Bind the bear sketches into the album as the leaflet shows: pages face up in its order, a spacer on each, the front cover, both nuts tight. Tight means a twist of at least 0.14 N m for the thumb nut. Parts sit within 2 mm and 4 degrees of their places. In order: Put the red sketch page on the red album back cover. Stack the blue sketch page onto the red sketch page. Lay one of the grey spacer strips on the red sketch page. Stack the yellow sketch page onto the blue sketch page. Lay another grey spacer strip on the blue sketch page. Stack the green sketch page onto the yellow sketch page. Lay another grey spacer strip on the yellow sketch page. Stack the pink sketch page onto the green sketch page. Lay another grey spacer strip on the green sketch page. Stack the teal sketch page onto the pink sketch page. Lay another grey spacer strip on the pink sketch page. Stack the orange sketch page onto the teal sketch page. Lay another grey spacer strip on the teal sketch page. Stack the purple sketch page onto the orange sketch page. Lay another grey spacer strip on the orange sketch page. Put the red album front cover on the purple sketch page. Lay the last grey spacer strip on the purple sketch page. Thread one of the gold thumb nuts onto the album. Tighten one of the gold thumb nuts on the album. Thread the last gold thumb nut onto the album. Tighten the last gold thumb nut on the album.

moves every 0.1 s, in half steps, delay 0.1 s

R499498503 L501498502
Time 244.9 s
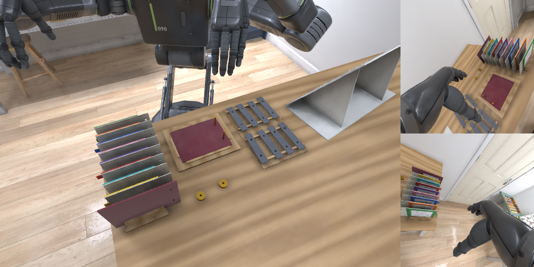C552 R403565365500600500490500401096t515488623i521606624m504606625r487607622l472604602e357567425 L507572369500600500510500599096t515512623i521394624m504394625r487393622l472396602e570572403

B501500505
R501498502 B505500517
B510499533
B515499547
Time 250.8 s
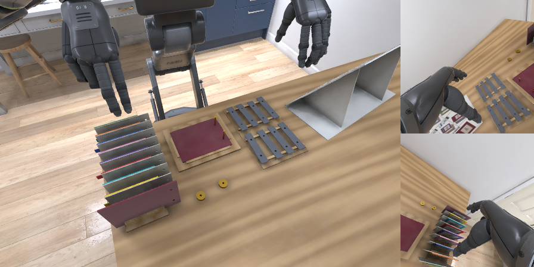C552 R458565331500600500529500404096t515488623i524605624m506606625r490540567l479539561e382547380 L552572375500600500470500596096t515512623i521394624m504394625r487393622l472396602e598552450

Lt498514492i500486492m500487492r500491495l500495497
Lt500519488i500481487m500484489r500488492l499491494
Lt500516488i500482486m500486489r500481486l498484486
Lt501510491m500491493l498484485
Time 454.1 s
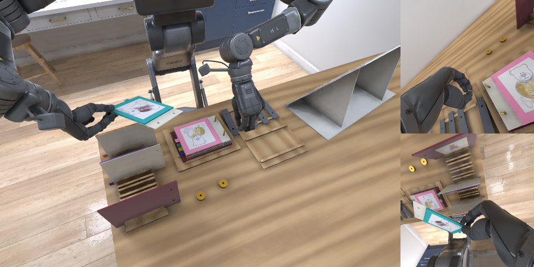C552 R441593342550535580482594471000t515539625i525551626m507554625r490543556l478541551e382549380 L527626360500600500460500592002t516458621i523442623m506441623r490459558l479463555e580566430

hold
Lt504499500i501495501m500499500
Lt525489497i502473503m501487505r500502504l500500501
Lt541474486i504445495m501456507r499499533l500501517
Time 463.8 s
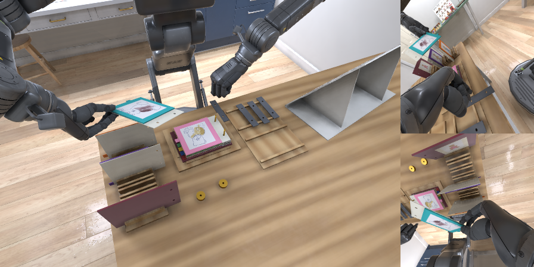C552 R441593342550535580481594471000t517538625i528550625m506554625r490543556l478541551e382549380 L513623392498600499592502539000t521456581i517451625m506456574r490460566l477461560e594544441

Lt497519538i498466504
Lt495542539i498457500l501500500
Lt496551522i500463496
Lt498533506i500479496
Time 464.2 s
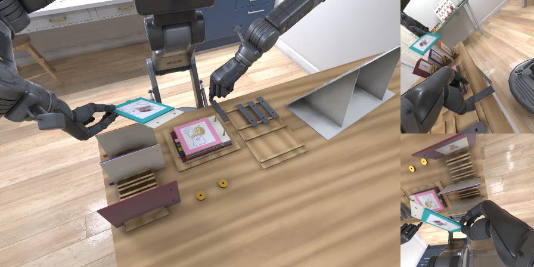C552 R441593342550535580481594471000t517538625i528550625m506554625r490543556l478541551e383549380 L513623392498600499592502539048t516495625i515407627m506456574r490460566l478461560e594544441

Lt499516498i500487496
Lt499506498
hold
hold
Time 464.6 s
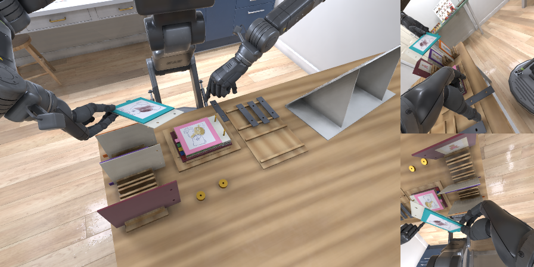C552 R441593342550535580481594471000t517538625i528550625m506554625r490543556l478541551e383549380 L513623392498600499592502539069t515511623i515399625m506456574r490460566l478461560e594544441

hold
hold
Rt503529486m500490495 Lt500492501i500502500
Lt500486501i500508500
Lt500485499i500510500
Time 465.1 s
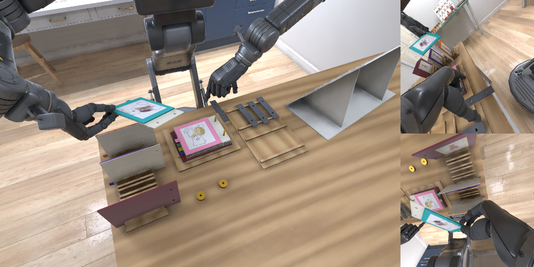C552 R441593342550535580481594471000t517538625i528550625m507554625r490543556l478541551e383549380 L513623392498600499592502539063t515507624i515402626m506456574r490460566l478461560e594544441

Rm498491496 Lt500487492i500507498
Lt501487484i500508490
Lt501490485i501512482
Lt501490491i501510485
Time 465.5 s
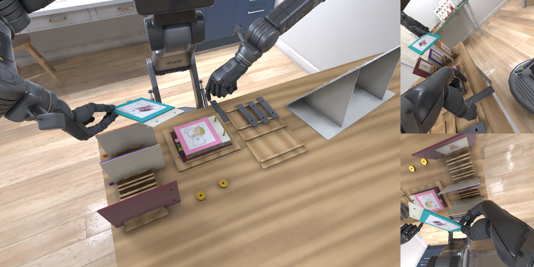C552 R441593342550535580481594471000t517538625i528550625m507554625r490543556l478541551e383549380 L513623392498600499592502539036t516487612i515416619m506456574r490460566l478461560e594544441

Rm498490494 Lt500496496i501509492
Lt500496499i500503498
Lt500497500i500504500
Lt500498500i500502500l501500499
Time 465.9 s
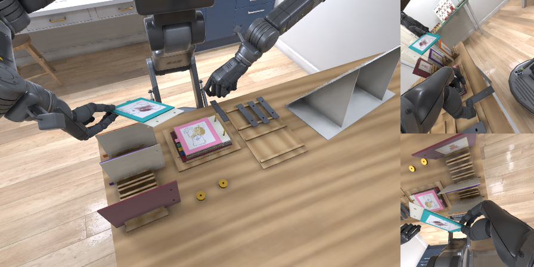C552 R441593342550535580481594471000t516538625i527550625m506554625r490543556l478541551e383549380 L513623392498600499592502539024t516480606i516426607m506456574r490460566l478461560e594544441

Rm499489494
Lt500501500i500501500
Lt500498500i501504499m500500498r500500499l500500499
Lt500501500i500501500m500501500r500500501l500500501
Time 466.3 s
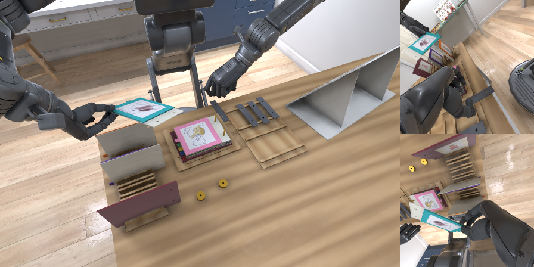C552 R441593342550535580481594471000t516538625i527550625m505554625r490543556l478541551e383549380 L513623392498600499592502539022t516479606i517428608m506456574r490460566l479461559e594544441

Lt501499500i500499500m500500501r500500501l500500501
Lm500500501
Lt500499500
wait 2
L501518502e496504493
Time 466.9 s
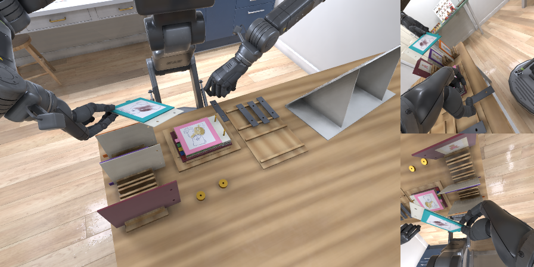C552 R441593342550535580481594471000t516538625i527550625m505554625r490543556l478541551e383549380 L513623392498600499592502539020t517477606i517428607m506456574r490460566l479461560e594544441

L500536500
L498546501502500499500
L498546501501500497500
L498548501
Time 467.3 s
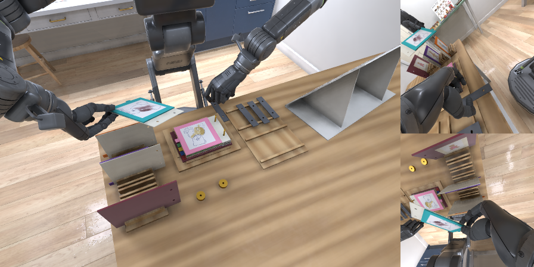C552 R441593342550535580481594471000t516538625i527550625m505554625r490543556l478541551e383549380 L513633391499600500592501539020t517477606i517428607m506456574r490460566l479461560e592548439

L500546500
L501538502
L501528502
L501520502
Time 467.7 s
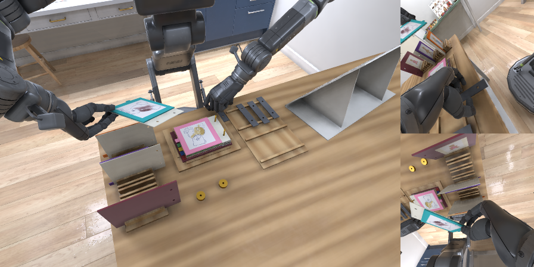C552 R441593342550535580481594471000t516538625i527550625m505554625r490543556l478541551e382549380 L513641391500600500592501539020t517477606i517428607m506456574r490460566l479461560e590553437

L499514503
L501508502
L501502502
Rt503530486m500488494 L501500502502502499500
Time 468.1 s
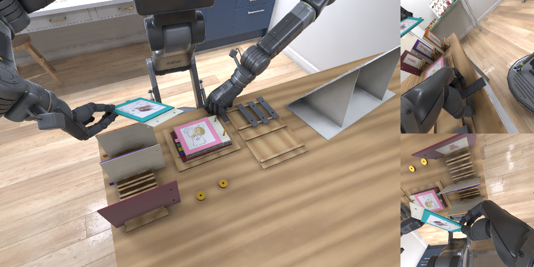C552 R441593342550535580481594471000t516538625i527550625m505554625r490543556l478541551e382549380 L512643391499600499592501539020t517478606i517429607m506456574r490460566l479461560e590555437

hold
L501500502500500500500i500500501
Rm500489495
hold
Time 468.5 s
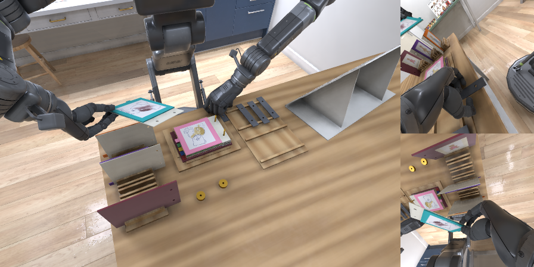C552 R441593342550535580482594471000t516538625i527550625m507554625r490543556l478541551e383549380 L512643391500600500592500539020t517478606i517429607m506456574r490460566l479461560e590555437

Lt500497500i500502501
Rm498491495 Lt500495500i500505501
hold
L502502503i500505500
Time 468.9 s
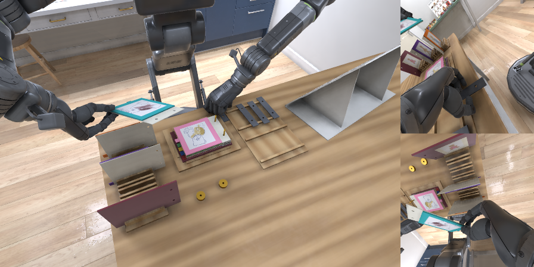C552 R441593342550535580482594471000t516538625i527550625m508555625r490543556l478541551e383549380 L512643391500600500592501539014t517474606i517433608m506456574r490460566l479461560e590555437

Lt500498500i500505500
Lt500498500i500505500
Lt500497500i500505500
Lt500498500i500500501
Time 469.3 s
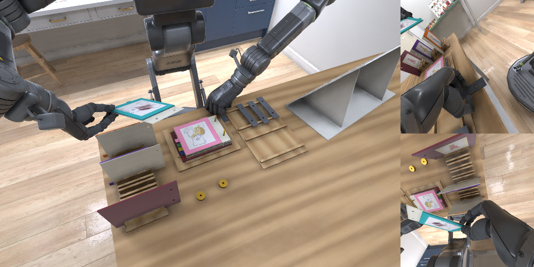C552 R441593342550535580482594471000t516538624i527550625m508555625r490543556l478541551e383549380 L512643391500600500592500539010t517472607i518437608m506457574r490460566l479461560e590555437

L502500503t500499499i500502499m500500499r500500499l500500499
Rt504530486m498490495 L502494503t501497498i501504498m500500497r500500497l501500497e501488497
L502486503m500500497e501486497
L499480503t500497499m500500497r500500497l501500497
L499478503m500500497r500500497l501500497
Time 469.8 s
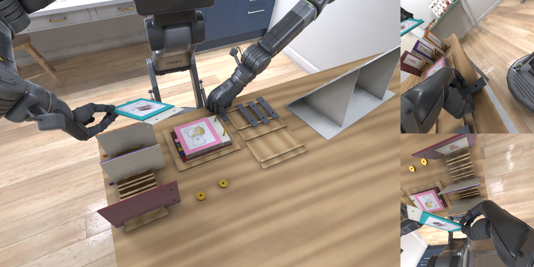C552 R441593342550535580481594471000t516538625i527550625m507555625r490543556l478541551e382549380 L513641391500600500592500539010t518471607i518437608m506456571r490460563l479461557e590552437

L501478502i501505498m500500497r500500497
L501480502t500497498m500500497r500500497l500500498
L501486502
Li500505498m500500497r500499498l500499498
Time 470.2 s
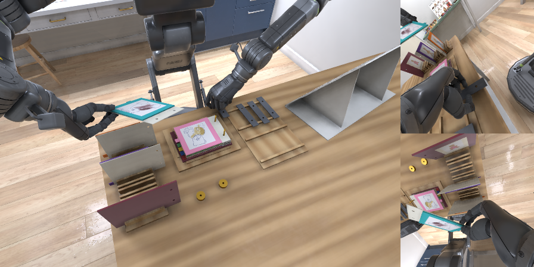C552 R441593342550535580481594471000t516538625i527550625m507555625r490543556l478541551e382549380 L513637391500600500592500539010t518471607i518437608m506456567r490460560l479461554e591551438

hold
hold
Rt505530485i493489495m498489494l501498502 Lm500499499r499499499l500499499
hold
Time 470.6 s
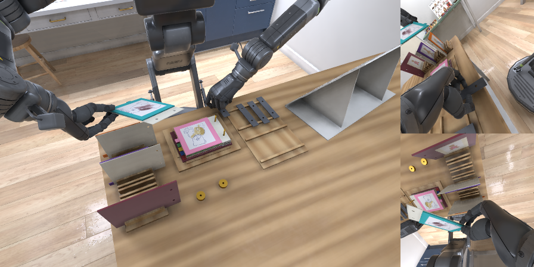C552 R441593342550535580481594471000t516539624i527550625m507554625r490543556l478541551e382549380 L513637391500600500592500539010t518471607i518437608m506456565r490459558l479460553e591551438

Rm498489495
Rt504529486i495486494m499490495l501498502
Rt503528487
Ri496487495
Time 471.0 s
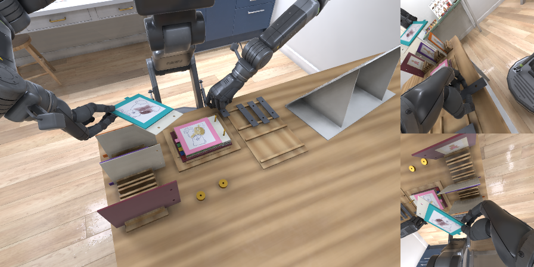C552 R441593342550535580481594471000t517540624i525553626m507554625r490543557l479538554e382549380 L513637391500600500592500539010t518471607i518437608m506455564r490459558l479459552e591551438

hold
hold
hold
L511494503
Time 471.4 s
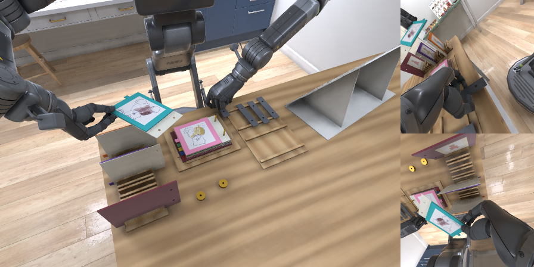C552 R441593342550535580481594471000t518541624i525555627m507554625r490543556l479538554e382549380 L513637391500600500592500539010t518471607i518437608m506455564r490459558l479459552e591551438

L521490503503500501500
L528484504505500504500
L532484501503500505500
L536484494503500505500
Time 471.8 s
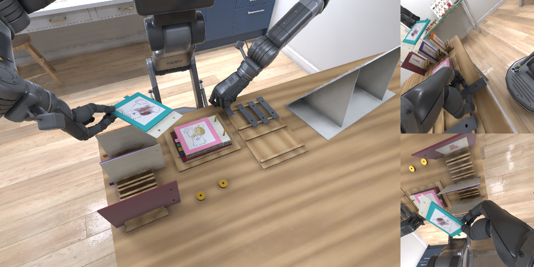C552 R441593342550535580482594471000t518541624i525555627m507554625r490543556l479538554e382549380 L518635391498600502592501539010t518471607i518437608m506455564r490459558l479459552e594550442

L538486481505500504500
L535490462
L530496446e489512486
L527498441e482510476
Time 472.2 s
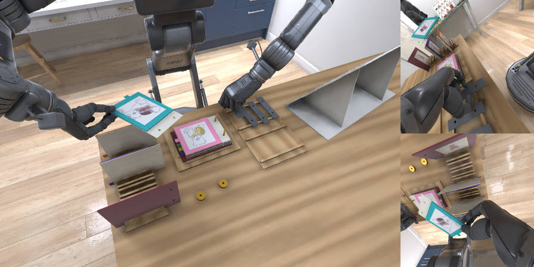C552 R441593342550535580481594471000t518541624i525555627m507554625r490543556l479538554e383549380 L525633384496600504592502539010t518471607i518437608m506455564r490459558l479459552e594553443

L526498439e481512474
L526498439e480518475
L527498438e475514468
L529498437
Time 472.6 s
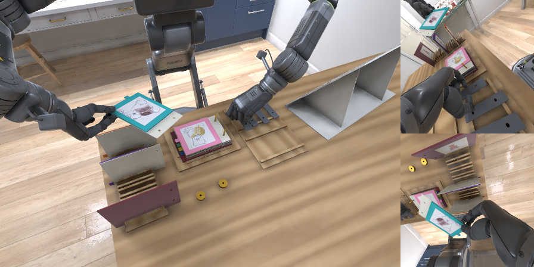C552 R441593342550535580481594471000t518541624i525555627m507554625r490543556l479538554e382549380 L531633370496600505592502539010t518471607i518437608m506455564r490459558l479459552e590556437

L527498438
L527498441
L527498441
L525498442
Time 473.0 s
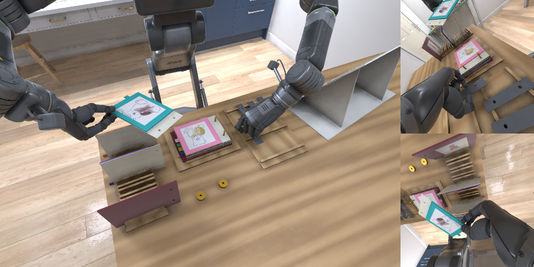C552 R441593342550535580481594471000t518541624i525555627m507554625r490543556l479538554e382549380 L536633357496600505592502539010t518471607i518437608m506455564r490459558l479459552e583559430

L524500447
L518508461
L511516476
L506518491e477508486
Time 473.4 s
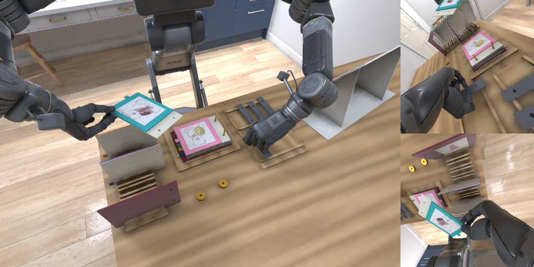C552 R441593342550535580481594471000t518541624i525555627m507554625r490543556l479538554e382549380 L540635348496600505592502539010t518471607i518437608m506455564r490459558l479459552e574563424

L504518500e486506492
L501516502
L499516503
L501508502t499497498r500499499
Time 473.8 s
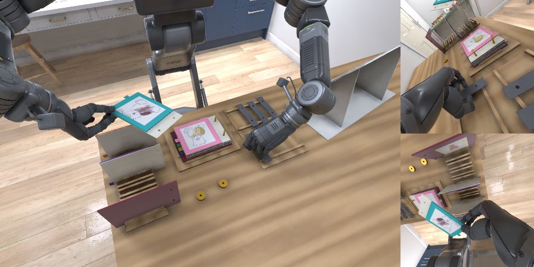C552 R441593342550535580481594471000t518541624i525555627m507554625r490543556l479538554e382549380 L540639347496600504592502539010t518471607i518437608m506455564r490459558l479459552e572565423

hold
hold
Lt499498499i501504499
Lt499499500i500501500
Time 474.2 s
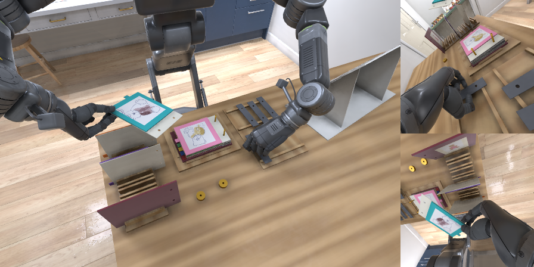C552 R441593342550535580482594471000t518541624i525555627m507554625r490543556l479538554e382549380 L540640347496600504592502539010t518471607i518436608m506455564r490458557l479459552e572565423

Lt500501500i500499500
Lt500502500
Lt500503500i500498500
Lt500503500i500497500
Lt499506500i499493499m500501503r500501502l500501502
